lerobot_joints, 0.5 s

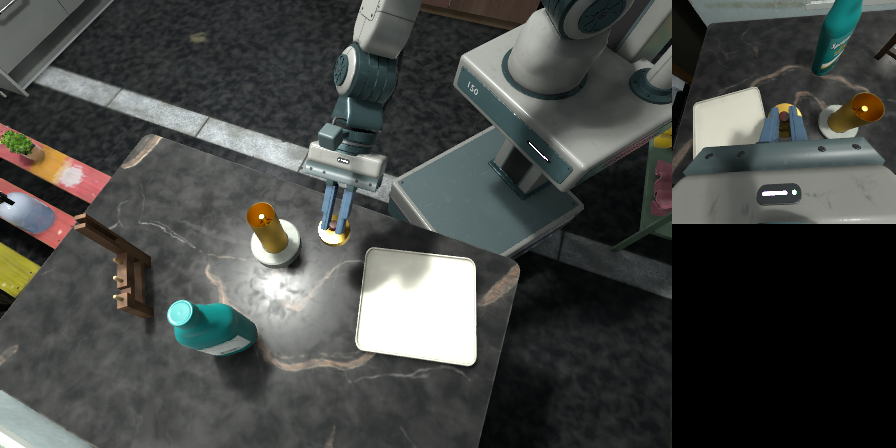R joints 24 30 27 121 103 17 38, 607 93 170, 55 46 -70, 64 -77 0, 13. Torso joints 418. Camera 700 330 700, -16 -40 -90, -86 50 -7
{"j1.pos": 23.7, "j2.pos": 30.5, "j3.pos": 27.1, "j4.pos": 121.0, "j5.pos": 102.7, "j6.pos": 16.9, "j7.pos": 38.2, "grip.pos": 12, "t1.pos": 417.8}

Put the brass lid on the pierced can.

{"j1.pos": 23.9, "j2.pos": 33.1, "j3.pos": 21.4, "j4.pos": 107.3, "j5.pos": 78.4, "j6.pos": 15.0, "j7.pos": 69.4, "grip.pos": 0, "t1.pos": 417.8}
